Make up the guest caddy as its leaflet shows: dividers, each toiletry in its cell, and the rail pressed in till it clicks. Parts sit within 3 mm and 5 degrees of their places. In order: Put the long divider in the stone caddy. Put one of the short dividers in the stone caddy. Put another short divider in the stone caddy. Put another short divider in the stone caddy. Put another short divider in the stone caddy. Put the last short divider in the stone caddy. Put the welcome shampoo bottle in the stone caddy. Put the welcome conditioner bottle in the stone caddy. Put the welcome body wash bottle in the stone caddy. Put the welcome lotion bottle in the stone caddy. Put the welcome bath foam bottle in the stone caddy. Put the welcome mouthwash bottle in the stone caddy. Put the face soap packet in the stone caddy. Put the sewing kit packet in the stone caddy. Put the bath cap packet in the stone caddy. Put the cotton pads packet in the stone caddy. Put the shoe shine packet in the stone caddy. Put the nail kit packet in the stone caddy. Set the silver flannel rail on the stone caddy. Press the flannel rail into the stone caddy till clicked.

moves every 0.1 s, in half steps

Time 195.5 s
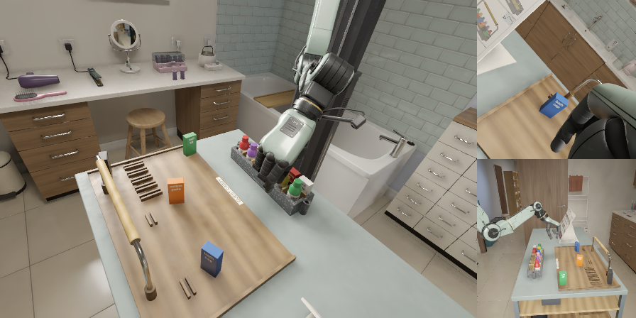C537 R529591351493600506435500424012t520534648i520579650m508552589r486548580e567554455

R437484421498484499500
R440484420496488498500
R440484420496490498500
R439484422497492501500
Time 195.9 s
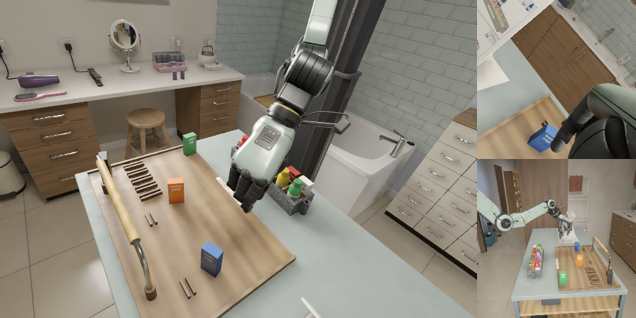C537 R515587333494600505443501418012t520534648i520579650m508552589r486548580e557543439

R445486429497492501500
R451490438496494500500
R462494449496496500500
R473496463
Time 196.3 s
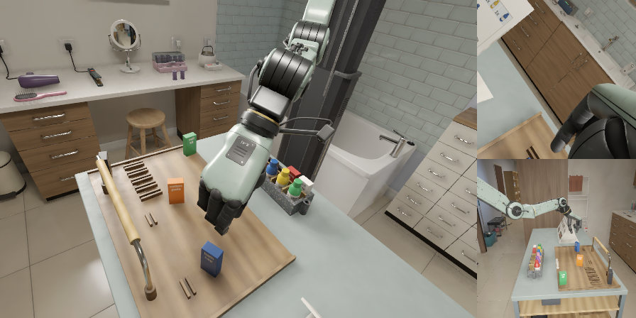C537 R504585319494600504447500415012t520534648i520579650m508552589r486548580e549528425

R485498480497498501500
R494500493
hold
hold
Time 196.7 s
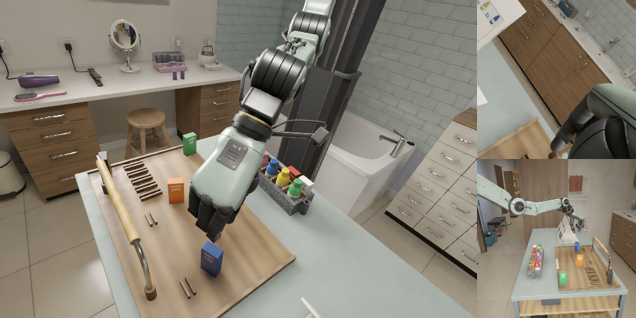C537 R501585316494600503448500415012t520534648i520579650m508552589r486548580e547524423

hold
hold
hold
R501502498
hold
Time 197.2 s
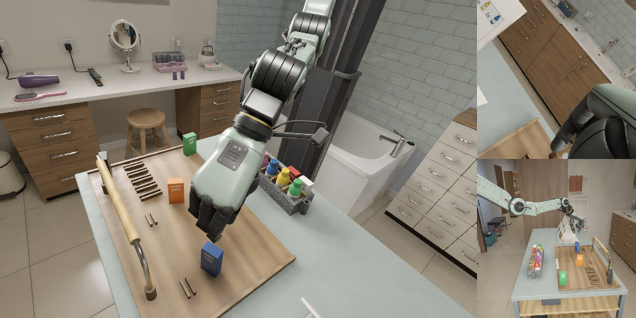C537 R502585316494600503448499415012t520534648i520579650m508552589r486548580e548524423

hold
hold
R502506501e500506500
R502520501e500520500
R500536500e501532498
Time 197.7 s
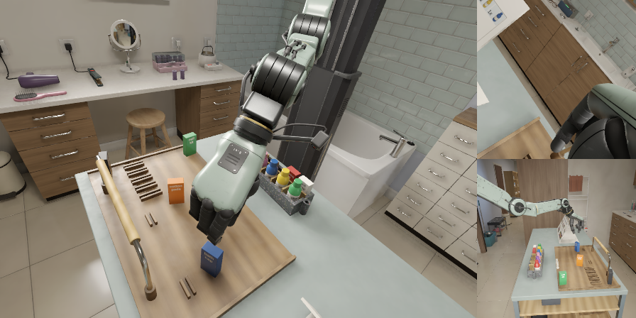C537 R502587316494600503448499415012t520534648i520579650m508552589r486548580e548526423

R498546499e499536497
R498544499e499536497
R500538500e500538500
R502534501e500540500
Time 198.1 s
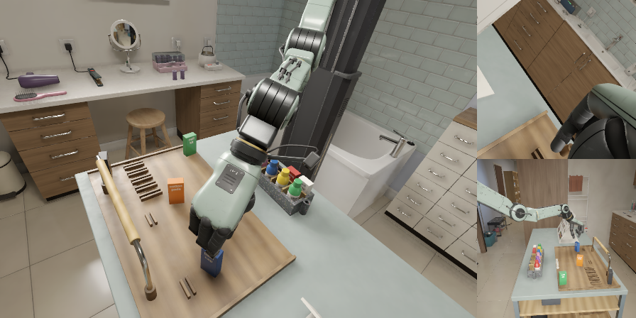C537 R502597316494600503447499415012t520534648i520579650m508552589r486548580e548534423

R502524501e500538500
hold
hold
hold
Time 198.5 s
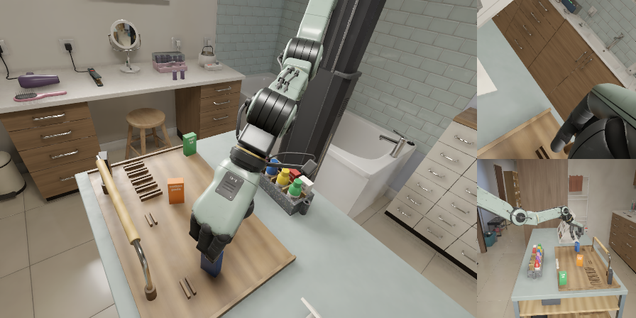C537 R502600316494600503448499415012t520534648i520579650m508552589r486548580e548539423

hold
hold
R497512501t500496500i500503500
R497524503500498500500i500504500
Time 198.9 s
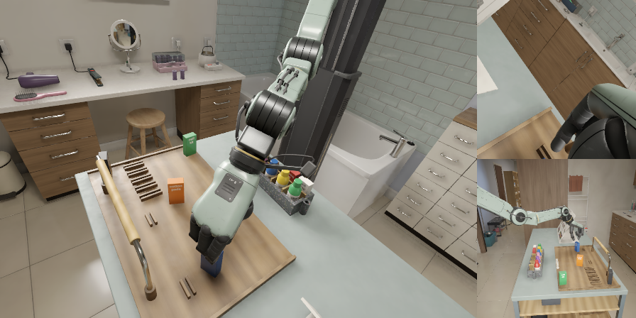C537 R502602316494600503448499415014t520533648i521580650m508552589r486548580e548539423

R498530504
R499528502
R500520500
R500510500500500500500i499500500
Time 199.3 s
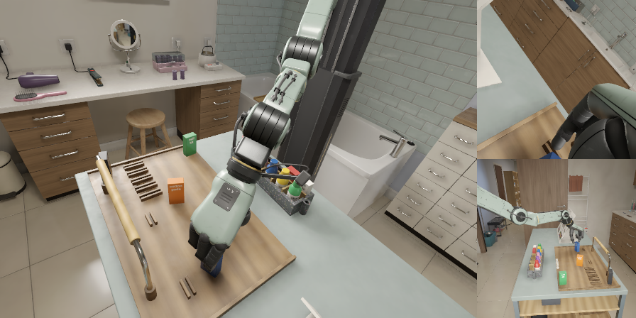C537 R501607316494600503448500414018t520531648i521582650m508552590r486548580e547538422

hold
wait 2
R500502500
Rt500503500i500496500
Rt500504500i501495500
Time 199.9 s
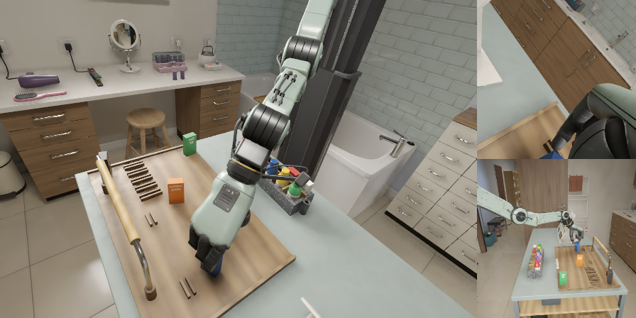C537 R501607316494600503448500414017t520531648i520582650m508552589r486548580e547538422

Rt500504500i501495500
Rt500504500i501495500
Rt500503500i500495500
Rt500503500i500495500
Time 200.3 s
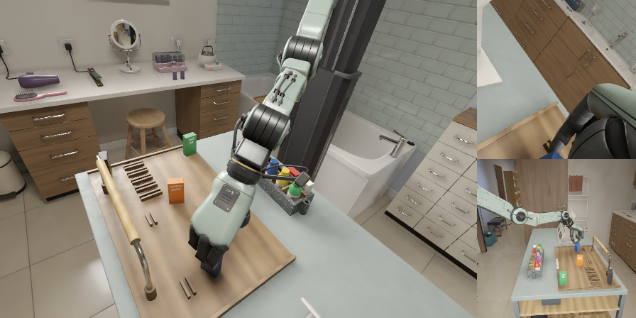C537 R501607316494600503448500414009t520536648i521575650m508552589r486548580e547538422

Rt500499500i500499500
Rt500503499i500496499m500500499r500500499
Rt500507498i501493497m500500497r500500497
Rt501510498i502490497m501500496r500500496
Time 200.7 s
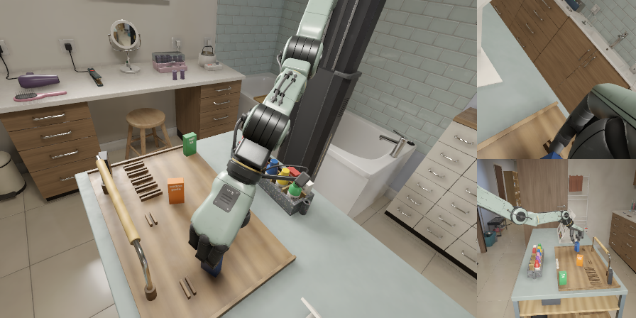C537 R501607316494600503448500414008t520536648i521574650m508552589r486548579e547538422

Rt501510498m501500496
Ri501492498m500500496r500500497
Rm500500496r500500497
Ri501491497m500500496r500500497
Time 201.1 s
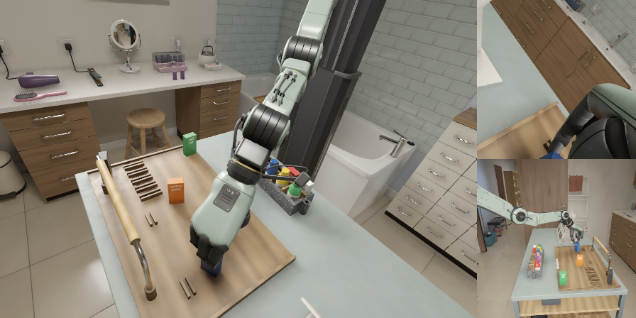C537 R501607316494600503448500414007t520537648i521573650m508552583r486549574e547538422

Rm500500496r500501497
Rm500500496r500501497
hold
R499498502m500501497r500501497
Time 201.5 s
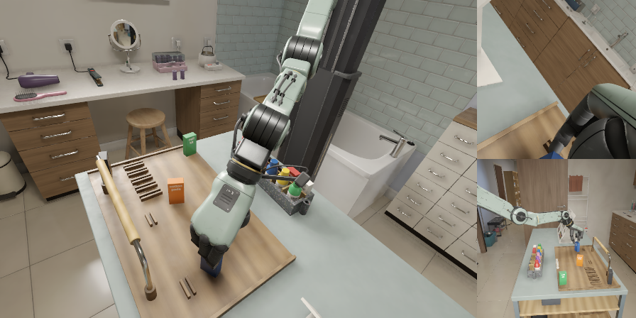C537 R501607316494600503448500414007t520537648i521573650m508552578r486549570e547538422

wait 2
Rm500501499r500502499
hold
R500498500
R503488503
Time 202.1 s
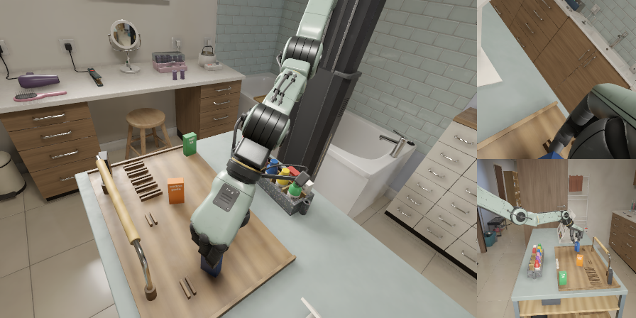C537 R501607316494600503448500414008t520537648i521573650m508554576r486552568e547538422

R507480510500502500500
R516478523
R524478535500504500500
R529480542500506500500
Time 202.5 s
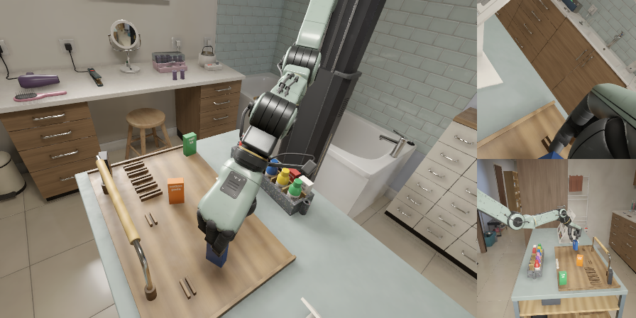C537 R505602321494600503447499415008t520537648i521573650m508554576r486552568e550546428

R535478549502508501500
R536476556502508501500
R539476560499508502500
R542474567499510502500
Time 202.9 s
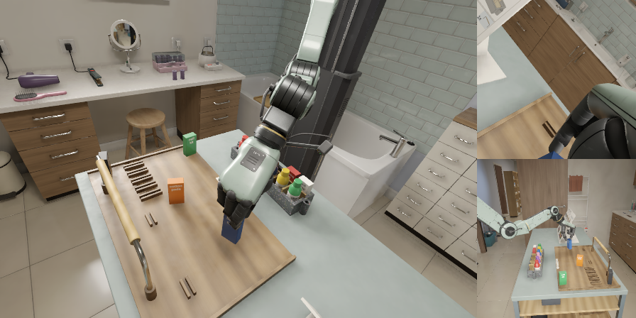C537 R513597333493600502442497419008t520537648i522573650m508554576r486552568e557558439

R545472575502512501500
R547470581502514501500
R550468587501518503500
R551466591504520502500
